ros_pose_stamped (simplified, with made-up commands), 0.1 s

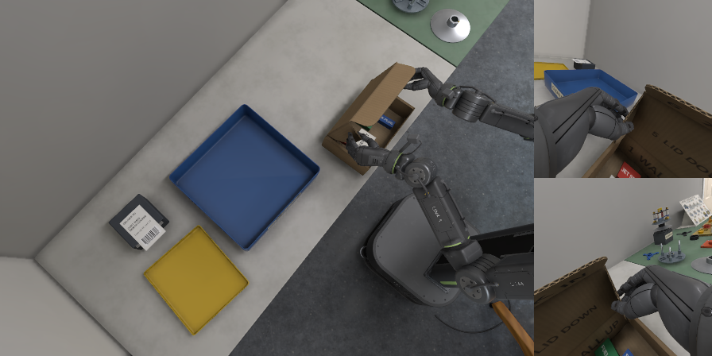R 547 -77 1017, 71 49 -50, 57 -82 2, 9, tips 16 32 104, 17 57 108, 3 51 108, -10 41 102, -23 40 92. L 546 141 1018, 72 -48 -50, -57 -82 -3, 5, tips 16 -35 104, 19 -54 107, 3 -50 108, -10 -45 101, -23 -41 91. Base. Camera 493 603 1986, 16 -21 -96, -77 -64 1
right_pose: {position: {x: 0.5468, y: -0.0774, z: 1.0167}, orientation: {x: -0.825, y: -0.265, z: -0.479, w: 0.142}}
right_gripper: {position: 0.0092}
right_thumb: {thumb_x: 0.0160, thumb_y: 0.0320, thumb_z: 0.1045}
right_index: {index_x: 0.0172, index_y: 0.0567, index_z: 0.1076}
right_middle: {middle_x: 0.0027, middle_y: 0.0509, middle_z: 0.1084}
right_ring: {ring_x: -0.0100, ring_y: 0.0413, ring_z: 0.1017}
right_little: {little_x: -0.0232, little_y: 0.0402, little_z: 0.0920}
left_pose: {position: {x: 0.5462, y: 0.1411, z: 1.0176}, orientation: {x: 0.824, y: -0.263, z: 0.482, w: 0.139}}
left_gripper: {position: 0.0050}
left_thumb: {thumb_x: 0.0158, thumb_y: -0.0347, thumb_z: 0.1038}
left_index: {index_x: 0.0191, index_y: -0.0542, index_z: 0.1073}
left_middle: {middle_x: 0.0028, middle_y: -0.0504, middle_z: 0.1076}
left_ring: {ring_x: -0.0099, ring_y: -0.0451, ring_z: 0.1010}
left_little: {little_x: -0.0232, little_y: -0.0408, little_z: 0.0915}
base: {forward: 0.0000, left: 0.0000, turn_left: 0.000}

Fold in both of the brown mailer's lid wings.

right_pose: {position: {x: 0.5218, y: -0.0728, z: 0.9817}, orientation: {x: -0.804, y: -0.261, z: -0.508, w: 0.167}}
right_gripper: {position: 0.0003}
right_thumb: {thumb_x: 0.0143, thumb_y: 0.0458, thumb_z: 0.0990}
right_index: {index_x: 0.0175, index_y: 0.0382, index_z: 0.1025}
right_middle: {middle_x: 0.0038, middle_y: 0.0377, middle_z: 0.1027}
right_ring: {ring_x: -0.0103, ring_y: 0.0417, ring_z: 0.1018}
right_little: {little_x: -0.0229, little_y: 0.0409, little_z: 0.0919}
left_pose: {position: {x: 0.5214, y: 0.1330, z: 0.9816}, orientation: {x: 0.805, y: -0.262, z: 0.508, w: 0.161}}
left_gripper: {position: 0.0000}
left_thumb: {thumb_x: 0.0144, thumb_y: -0.0465, thumb_z: 0.0994}
left_index: {index_x: 0.0173, index_y: -0.0378, index_z: 0.1020}
left_middle: {middle_x: 0.0041, middle_y: -0.0395, middle_z: 0.1031}
left_ring: {ring_x: -0.0099, ring_y: -0.0452, ring_z: 0.1010}
left_little: {little_x: -0.0233, little_y: -0.0409, little_z: 0.0915}
base: {forward: 0.0001, left: 0.0000, turn_left: 0.000}
